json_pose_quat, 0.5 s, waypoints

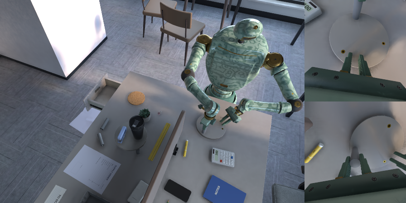R 601 -26 833, 0 1 -100, -95 30 0, 25. L 479 75 773, 42 -48 -77, -75 -66 0, 19. Base. Camera 1433 -29 2053, -56 -27 -78, -42 91 -1
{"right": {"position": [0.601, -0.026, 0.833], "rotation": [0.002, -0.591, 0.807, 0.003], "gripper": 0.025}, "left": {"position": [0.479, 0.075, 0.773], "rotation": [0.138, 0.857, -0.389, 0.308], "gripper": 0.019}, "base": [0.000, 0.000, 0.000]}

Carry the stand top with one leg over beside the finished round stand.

{"right": {"position": [0.601, -0.026, 0.853], "rotation": [-0.001, -0.589, 0.808, 0.006], "gripper": 0.015}, "left": {"position": [0.463, 0.091, 0.823], "rotation": [0.132, 0.853, -0.407, 0.298], "gripper": 0.022}}
